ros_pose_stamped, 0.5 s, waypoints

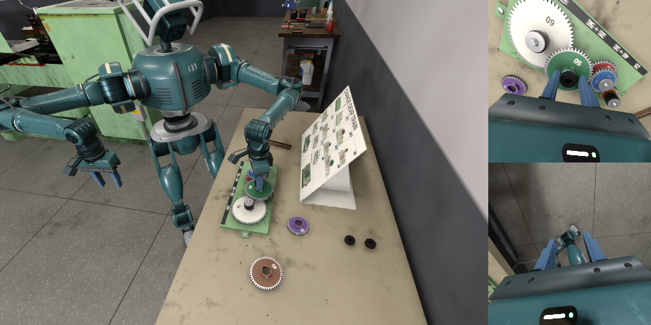R 310 -330 112, 0 0 -100, -52 -85 0, 50. L 514 126 84, 1 0 -100, -96 29 -1, 36. Base. Camera 1025 -161 687, -68 32 -66, 44 90 -3
right_pose: {position: {x: 0.3100, y: -0.3296, z: 0.1116}, orientation: {x: -0.963, y: 0.270, z: -0.001, w: 0.000}}
right_gripper: {position: 0.0503}
left_pose: {position: {x: 0.5142, y: 0.1264, z: 0.0835}, orientation: {x: -0.595, y: 0.804, z: -0.003, w: 0.003}}
left_gripper: {position: 0.0358}
base: {forward: 0.0000, left: 0.0000, turn_left: 0.000}

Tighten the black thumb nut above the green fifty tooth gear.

right_pose: {position: {x: 0.3101, y: -0.3300, z: 0.1114}, orientation: {x: -0.963, y: 0.270, z: -0.001, w: 0.000}}
left_pose: {position: {x: 0.5136, y: 0.1267, z: 0.0823}, orientation: {x: -0.635, y: 0.773, z: -0.004, w: 0.000}}
left_gripper: {position: 0.0000}
base: {forward: 0.0000, left: 0.0001, turn_left: 0.000}
